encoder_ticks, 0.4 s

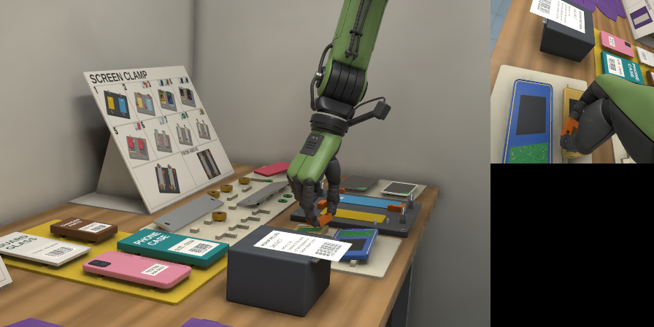R joints -65 42 88 -4 54, -14 -416 55, -28 7 -96, 93 -21 -29, 16, tips 14 25 124, 15 67 126, 6 45 62, -10 43 56. Torso joints 931. Base. Camera 879 68 345, -79 -58 -20, -59 80 4
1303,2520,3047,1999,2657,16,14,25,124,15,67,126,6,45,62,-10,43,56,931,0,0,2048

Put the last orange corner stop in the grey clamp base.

1303,2470,2872,2342,2504,0,16,40,121,17,52,122,6,45,62,-10,43,55,931,0,0,2048
